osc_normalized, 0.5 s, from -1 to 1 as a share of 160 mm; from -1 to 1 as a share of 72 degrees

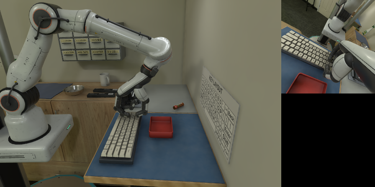R 537 -22 38, 9 -8 -99, -98 15 -10, 8, tips 24 45 155, 25 88 156, 9 62 105, -14 57 94, -30 56 84. Base. Camera 594 -689 412, -3 93 -37, 100 2 -4

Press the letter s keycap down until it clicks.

[-0.130, 0.001, 0.006, 0.051, 0.069, -0.005, 0.89, 0.000, 0.000, 0.000, 0.000, 0.000, 0.000, 0.000, 0.000, 0.000, 0.000, 0.000, 0.000, 0.000, 0.000, 0.000, 0.000, 0.000, 0.000]
